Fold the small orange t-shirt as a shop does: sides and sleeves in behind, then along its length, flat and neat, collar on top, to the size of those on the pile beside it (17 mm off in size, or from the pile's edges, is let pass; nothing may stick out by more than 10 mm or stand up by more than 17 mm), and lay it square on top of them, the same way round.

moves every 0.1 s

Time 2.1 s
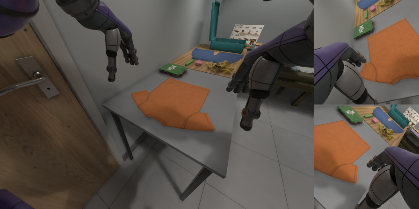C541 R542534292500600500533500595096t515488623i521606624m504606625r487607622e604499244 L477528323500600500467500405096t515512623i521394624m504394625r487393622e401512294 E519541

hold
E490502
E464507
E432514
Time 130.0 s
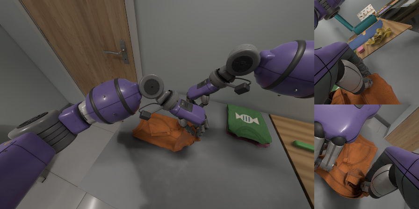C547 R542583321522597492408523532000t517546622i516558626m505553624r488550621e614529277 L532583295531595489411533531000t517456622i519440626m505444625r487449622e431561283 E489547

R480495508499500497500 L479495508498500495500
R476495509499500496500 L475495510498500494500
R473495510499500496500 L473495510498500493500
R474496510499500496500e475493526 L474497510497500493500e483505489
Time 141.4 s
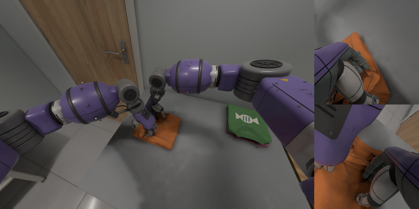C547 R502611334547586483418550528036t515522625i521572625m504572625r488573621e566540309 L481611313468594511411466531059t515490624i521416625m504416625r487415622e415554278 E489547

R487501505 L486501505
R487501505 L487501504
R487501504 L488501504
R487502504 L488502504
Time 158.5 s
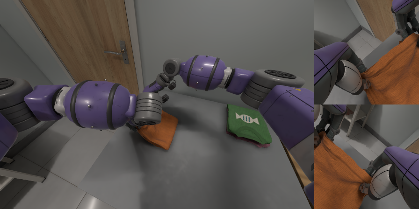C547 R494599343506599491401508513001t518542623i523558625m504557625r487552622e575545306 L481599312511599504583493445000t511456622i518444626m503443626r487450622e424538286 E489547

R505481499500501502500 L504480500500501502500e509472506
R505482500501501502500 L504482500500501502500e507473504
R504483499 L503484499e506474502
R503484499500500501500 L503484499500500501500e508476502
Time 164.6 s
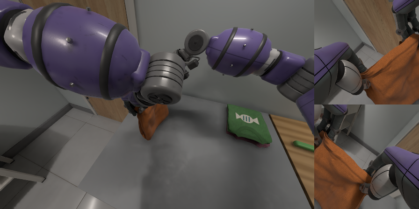C547 R502572341493600496403494525001t518542623i523559625m504557625r487552622e591534300 L486571312499600508576506435000t511456622i518444626m502443626r487450622e433505287 E489547

R507487498502505503500 L503487500502505503500i502520491e506485496
R507489498502505503500 L502489501502506504500e506483495
R507492497502506504500 L501491501502506505500e506483495
R508492496503508506500 L501491502503507505500
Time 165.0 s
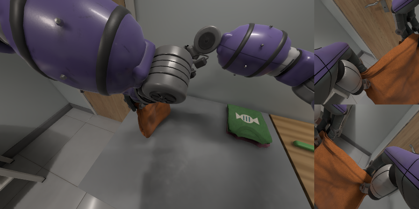C547 R505568340488599500406489532001t518542622i523559626m504557625r487552622e596533296 L486567313495599511570512430000t511456622i518444626m502443626r487450622e436498285 E489547

R509493496503509506500 L501492502504509505500
R510493496504510506500 L500492503505510506500
R509493495505510506500r500499500 L500493503505510506500
R509494495505510506500 L500494503505510506500
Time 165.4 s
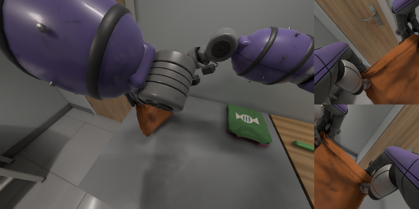C547 R509565338479597510414477545001t517543622i523559626m504557625r487552622e604533289 L486564314488597520557523421000t511456622i518444626m502443626r487450622e437495283 E489547

R508494495505510505500 L500494502505510506500
R507495496504509504500 L500495502504509505500
R506496496504507504500 L500496502504507504500
R504498497503505503500 L499497502503505502500
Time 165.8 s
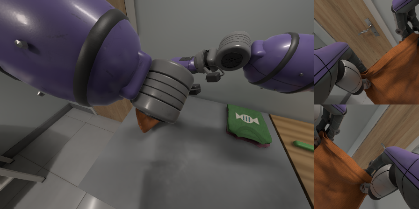C547 R512562337474595519422468553001t517543622i523559626m504557626r487551622e610533283 L486562315484595528545532417000t511456622i518443626m502443626r487450622e437493282 E489547

R502499498502503502500 L500498501502504501500
L499500501
R500500500500501500500
L500500500
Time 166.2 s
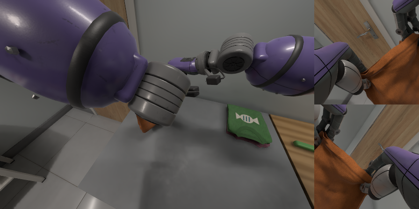C547 R512562337474594520423467555001t517543622i523559626m504558626r487551622e611533282 L486561316484594529542533416000t511456622i518443626m503443626r487450622e436492282 E489547

hold
hold
hold
hold
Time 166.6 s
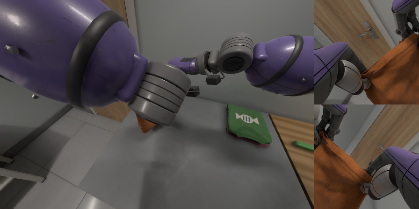C547 R512562337474594520423467555001t517543622i523559626m504558626r487551622e610533282 L486561316484594529543533416000t511456622i518443626m503443626r487450622e436492282 E489547

hold
hold
hold
hold
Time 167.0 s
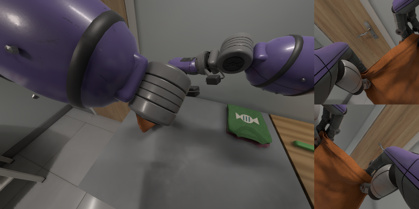C547 R512562337474594520423467555001t517543622i523559626m504558626r487551622e610533282 L486561316484594529543533416000t511456622i518443626m503443626r487450622e436492282 E489547

hold
hold
hold
hold
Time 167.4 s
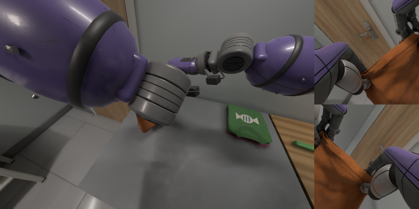C547 R512562337474594520423467555001t517543622i523559626m504558626r487551622e610533282 L486561316484594529543533416000t511456622i518443626m503443626r487450622e436492282 E489547

B499499495
B497496485
B494493472
B492491460
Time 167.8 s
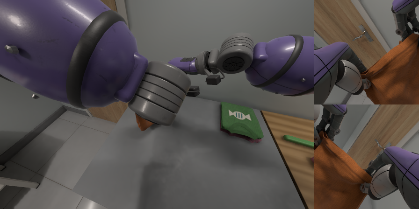C547 R512562337474594520423467555001t517543622i523559626m504558626r487551622e609533283 L486561316484594529543533416000t511456622i518443626m503443626r487450622e435492281 E489547

R502499499 B490488450
B488486441
Rm501490495 B486484433
B484483427
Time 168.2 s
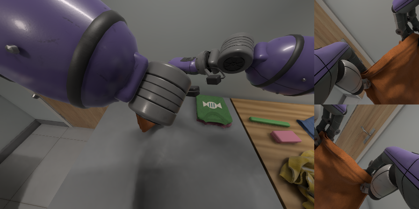C547 R512562337474594520423467555001t516543622i523559626m504558626r487551622e607533285 L486561316484594529543533416000t511456622i518443626m503443626r487450622e433492280 E489547

B484482423
B484482422
B484483425
B484483427
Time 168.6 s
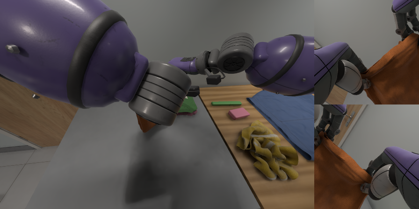C547 R512562337474594520423467555001t516543622i523559626m505558626r487551622e607533285 L486561316484594529543533416000t511456622i518443626m503443626r487450622e433492280 E489547

B486485433
B488486439
B489488447
B491490458
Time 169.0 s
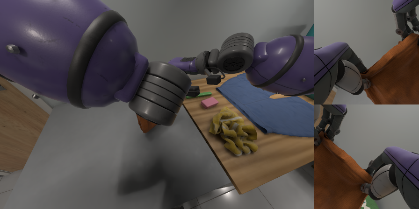C547 R512562337474594520423467555001t515543622i523559626m505558626r487551622e609533284 L486561316484594529543533416000t512456622i518443626m503443626r487450622e434492281 E489547

B494493469
B497496482
hold
hold
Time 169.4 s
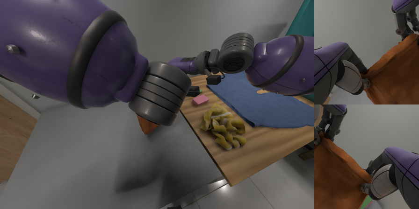C547 R512562337474594520423467555001t515543622i523559626m505558626r487551622e611533281 L486561316484594529543533416000t511456622i518443626m503443626r487450622e436492282 E489547

hold
hold
hold
hold
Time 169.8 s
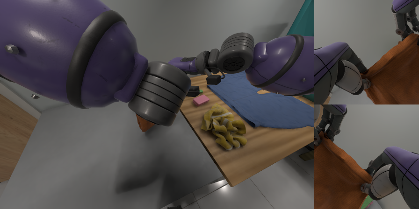C547 R512562337474594520423467555001t515543622i523559626m505558626r487551622e610533282 L486561316484594529543533416000t511456622i518443626m503443626r487450622e436492282 E489547

hold
hold
hold
hold
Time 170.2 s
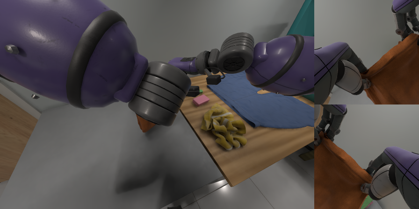C547 R512562337474594520423467555001t515543622i523559626m505558626r487551622e611533282 L486561316484594529543533416000t511456622i518443626m503443626r487450622e436492282 E489547

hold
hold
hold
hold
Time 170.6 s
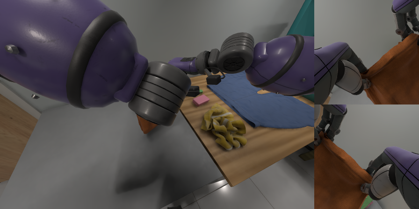C547 R512562337474594520423467555001t515543622i523559626m505558626r487551622e611533282 L486561316484594529543533416000t511456622i518443626m503443626r487450622e436492282 E489547

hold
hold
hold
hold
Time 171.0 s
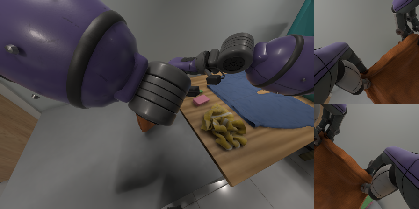C547 R512562337474594520423467555001t515543622i523559626m505558626r487551622e611533282 L486561316484594529543533416000t511456622i518443626m503443626r487450622e436492282 E489547

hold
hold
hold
R499500502 L499500503
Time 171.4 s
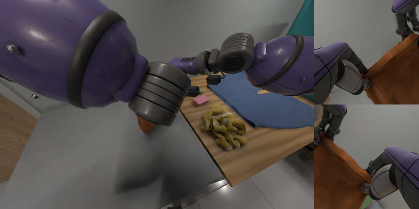C547 R512562337474594520423467555001t515543622i523559626m505558626r487551622e611533282 L486561316484594529542533416000t511456622i518443626m503443626r487450622e436492282 E489547

R499500506501501501500 L498500507501501501500
R498500511501503501500 L496499513501503501500
R497499515502504501500 L494499518502504501500
R495499519503504502500 L492499523503504502500
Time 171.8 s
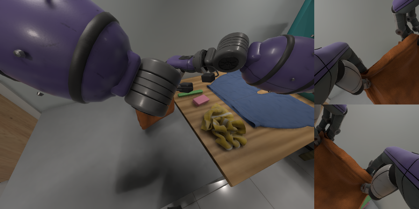C547 R511562342473593524426464557001t515543622i523559626m505558626r487551622e609534284 L484561322484593532538536415000t511456622i518443626m503443626r487450622e434493281 E489547

R495499522503505503500 L491499527503505502500e491501497
R495499525503506502500 L491499530503506502500e490499496
R494499527504506502500 L491499532504506502500
R493499528504506503500 L490499534504506502500
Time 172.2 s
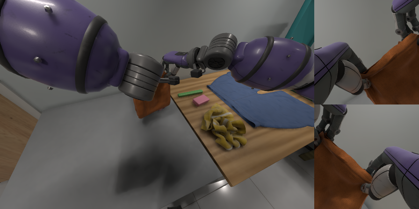C547 R508562353472591530432459561001t515543622i523559626m505559626r487551622e605536288 L480561336484591538530541414000t511456622i518443626m503443626r487450622e430493280 E489547

R493499529504506503500 L489499534504506502500
R494499528504506502500 L489498534504506502500e492505499
R494500526504506502500 L490499532504505502500e495504500
R494500525504505502500 L491499529504505502500e497505501
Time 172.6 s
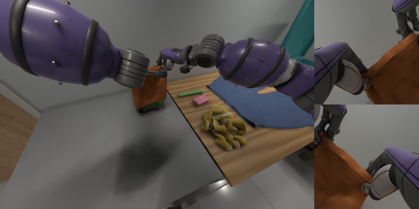C547 R506561365472588537439453564001t515543622i523559626m505559626r487551622e599538293 L476560350484589544522546414000t511456622i518443626m503443626r487450622e426496280 E489547

R494500523503504501500 L492500527504504502500
R494500521503503501500 L493501525503503501500
R494500520503503502500 L493500523503503501500
R495501520503503502500 L493500522503503501500
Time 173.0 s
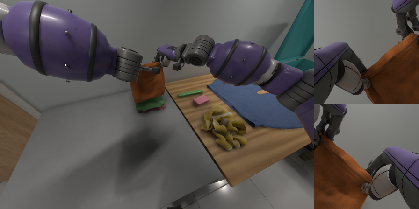C547 R503561375472586542443449565001t514543622i523559626m505559626r487551622e593541297 L472560361484586548516551415000t512456622i518443626m503443626r487450622e425499281 E489547

R495501520503503501500e488501508 L493501523503503501500e500506503
R494502521503503501500 L493502523503503501500e501506503
R494502521503503501500 L493503523503503501500e501509504
R494504521503502501500 L493503523503502501500e502508504
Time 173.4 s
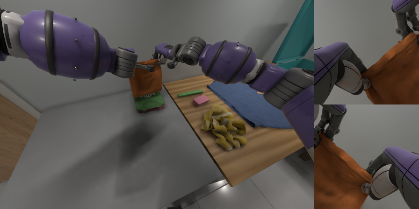C547 R501562384472584547447446565001t514543622i523559626m505559626r487551622e588542301 L469561371485584552512554417000t512456622i518443626m503443626r487450622e425502283 E489547

R493502521503502501500 L492502524503502501500
R494503520502502501500 L493503522502502501500
R494503519502502501500 L493504521502502501500
R495503518503502501500 L494502520503502500500
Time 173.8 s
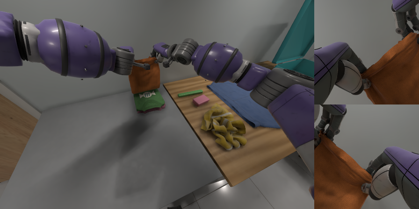C547 R498564393472582550449443565001t514543622i523559626m505559626r487551622e581543304 L466563381485582555509557418000t512456622i518443626m503443626r487450622e426507285 E489547

R495502517503502501500 L495502519503502500500
R496503515502502501500 L495503517502502501500
R496503513501502501500 L495502514502502501500e499513503
R497502511501502500500 L496502512e499513503
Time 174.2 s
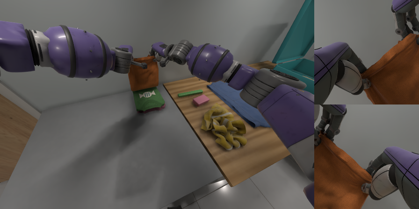C547 R496564398472581552451441565000t514544622i523559626m505559626r487551622e575545306 L465563387485580558506559419000t512456622i518443626m503443626r487450622e427511286 E489547

R497501509502501500500 L496501510501501500500
R498500507 L498500507
R499503504 L499502504501500500500
L500500502501500500500
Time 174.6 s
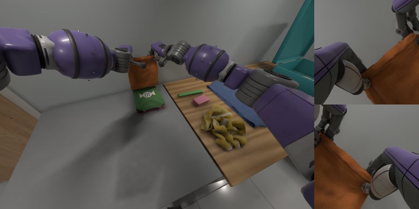C547 R495565402473580554452440564000t514544622i523559626m505559626r487551622e572545307 L463564391486580559506560420000t512456622i518443626m503443626r487450622e427514287 E489547

hold
hold
hold
hold
hold
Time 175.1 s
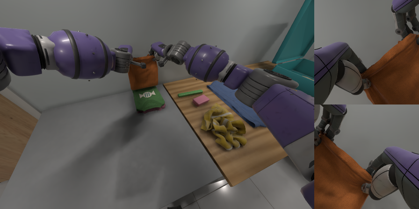C547 R495565402473580554452440564000t514544622i523559626m505559626r487551622e572545307 L463564391486580559506560420000t512456622i518443626m503443626r487450622e427515287 E489547

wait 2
R500501501 L499501501
R499502502500501500500 L498502503500501500500
R498503503 L497503504
R497505505500501500500 L496504506500501500500
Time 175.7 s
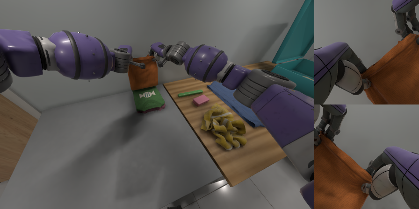C547 R495566402473580554453440565000t514544622i523559626m505559626r487551622e571546307 L463565392486580559505560420000t512456622i518443626m503443626r487450622e427515287 E489547

R497506506500501500500 L497505507500501500500
R496506506500502500500 L497506507500501500500
R497505506 L497506507500502500500
R497505505 L497505507
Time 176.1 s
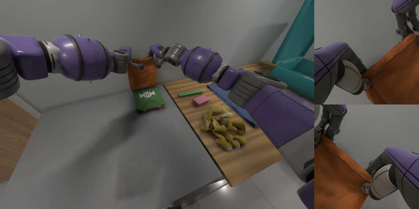C547 R493568405474580555454440566000t514544622i523559626m505559626r487551622e567547308 L461567395487580559504560420000t512456622i518443626m503443626r487450622e428518288 E489547

R498503504500501500500 L497503505e499509501
R499502503 L498503503e497510500
hold
hold
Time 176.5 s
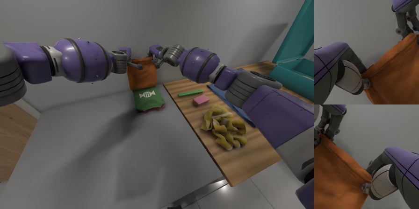C547 R493569406475580555454440566000t514544622i523559626m505559626r487551622e566547308 L460568397488580559503560420000t512456622i518443626m503443626r487450622e428521288 E489547

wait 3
L500500500
hold
R499500500
hold
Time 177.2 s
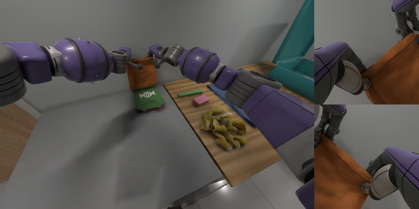C547 R493569406475580555454440566000t514544622i523559626m505559626r487551622e566547308 L460568397488580559503560420000t512456622i518443626m503443626r487450622e428521288 E489547

hold
hold
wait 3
R500498501503500501500 L500498500503500501500
R500496501506500502500 L500496500506500502500
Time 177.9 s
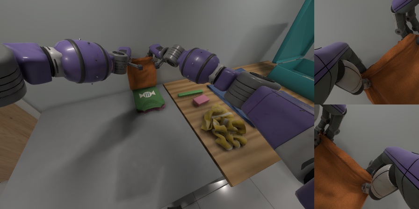C547 R492568407474578557455438564000t514544622i523559626m505559626r487551622e566548308 L461567397487578561502562422000t512456622i518443626m503443626r487450622e428521288 E489547

R500496500509500503500 L500495500509500503500
R500496501510500503500 L499495501510501503500
R499498501510500503500 L500498501510501503500
R499499501509500503500 L499500501509500503500
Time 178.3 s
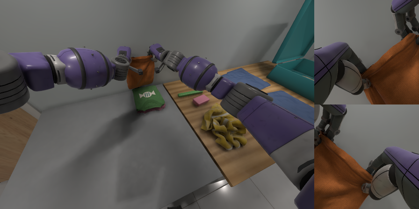C547 R492567407471569566458429556000t514544622i523559626m505559626r487551622e565556306 L460565397485569571499571430000t512456622i518443626m503443626r487450622e426525288 E489547

R500502501509500503500 L500502500509500503500
R500502501508500503500 L500501500508500503500
R500502501506500502500 L500501500506500502500
R500501501504500502500 L500501501505500501500e503504501
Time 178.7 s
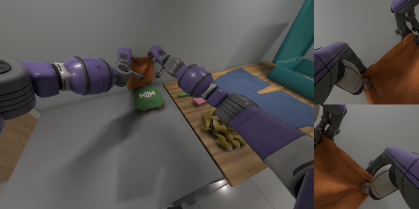C547 R492567408469560573460422548000t514544622i523559626m505560626r487551622e562564303 L460566398482560578497579438000t512456622i518443626m503443626r487450622e426529288 E489547

R500502500502501501500 L500502500
R500503500 L500503500
R500504500501500500500 L500504500
R500505500 L500505500
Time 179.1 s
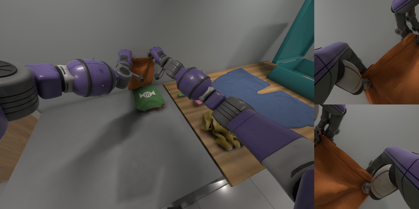C547 R492569408468558575461420546000t514544622i523559626m505560626r487551622e561566302 L460567398482558579496580440000t512456622i518443626m503443626r487450622e427530288 E489547

R500506500 L500505500
R500505500 L500505500
R500504500 L500504500
R500503500 L500503500
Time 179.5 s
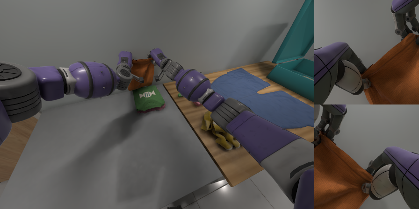C547 R492571408469558575461420546000t514544622i523559626m505560626r487551622e560568301 L460569398482558579496580440000t512456622i518443626m503443626r487450622e427532288 E489547

hold
hold
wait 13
R500498499499500500500 L500499499499500500500
R501497499498500499500 L500497499498500500500
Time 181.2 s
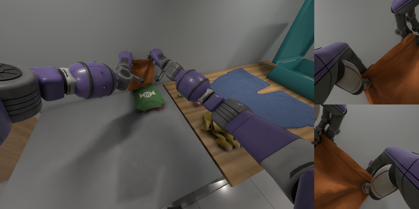C547 R492571408468559575461420546000t514544622i523559626m505560626r487551622e560568301 L460569398482559579496580440000t512456622i518443626m503443626r487450622e427532288 E489547

R501494498497500499500 L500494498498500499500
R501492497497500499500 L501493497497500499500
R501491497497500499500 L501492497496500499500
R502493497496500499500e511485505 L502492497496500499500
